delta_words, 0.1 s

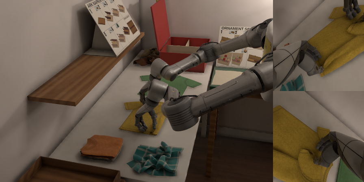R 50 858 1542, 27 96 -9, -90 28 34, 34, tips 14 25 134, 25 76 135, 7 75 135, -11 75 131. L 32 859 1310, 25 96 -10, 90 -27 -34, 32, tips 15 -26 134, 25 -75 136, 6 -74 135, -11 -75 131. Base. Camera 888, -2 45 89, 100 4 0

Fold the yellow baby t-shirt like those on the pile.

R left 9 down 1 away 3 tipaway 2 tipleft 7 close 2t500501500i500500500m500500500r500501500 L left 9 away 3 tipaway 3 tipleft 6t500500500i500500500m500500500r500500500 B500500500
